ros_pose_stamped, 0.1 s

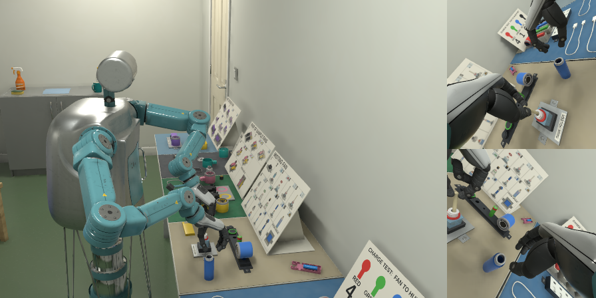R 421 -251 133, 0 0 -100, 97 26 0, 28, tips 16 25 124, 24 68 125, 6 68 125. L 390 -69 132, 0 0 -100, -94 34 0, 0, tips 16 -37 124, 17 -56 125, 6 -44 68. Base. Camera 440 -1494 920, 1 94 -34, 100 0 2
right_pose: {position: {x: 0.4213, y: -0.2513, z: 0.1326}, orientation: {x: 0.607, y: 0.794, z: -0.001, w: 0.001}}
right_gripper: {position: 0.0279}
right_thumb: {thumb_x: 0.0155, thumb_y: 0.0254, thumb_z: 0.1240}
right_index: {index_x: 0.0240, index_y: 0.0685, index_z: 0.1253}
right_middle: {middle_x: 0.0063, middle_y: 0.0682, middle_z: 0.1250}
left_pose: {position: {x: 0.3896, y: -0.0692, z: 0.1319}, orientation: {x: 0.572, y: -0.820, z: 0.000, w: 0.002}}
left_gripper: {position: 0.0000}
left_thumb: {thumb_x: 0.0157, thumb_y: -0.0368, thumb_z: 0.1245}
left_index: {index_x: 0.0166, index_y: -0.0557, index_z: 0.1250}
left_middle: {middle_x: 0.0065, middle_y: -0.0438, middle_z: 0.0684}
base: {forward: 0.0000, left: 0.0000, turn_left: 0.000}

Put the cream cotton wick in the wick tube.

right_gripper: {position: 0.0283}
right_thumb: {thumb_x: 0.0155, thumb_y: 0.0248, thumb_z: 0.1240}
right_index: {index_x: 0.0240, index_y: 0.0688, index_z: 0.1252}
right_middle: {middle_x: 0.0063, middle_y: 0.0681, middle_z: 0.1250}
left_pose: {position: {x: 0.3896, y: -0.0692, z: 0.1199}, orientation: {x: 0.572, y: -0.820, z: 0.000, w: 0.002}}
left_thumb: {thumb_x: 0.0157, thumb_y: -0.0398, thumb_z: 0.1237}
left_index: {index_x: 0.0170, index_y: -0.0529, index_z: 0.1241}
left_middle: {middle_x: 0.0064, middle_y: -0.0437, middle_z: 0.0682}
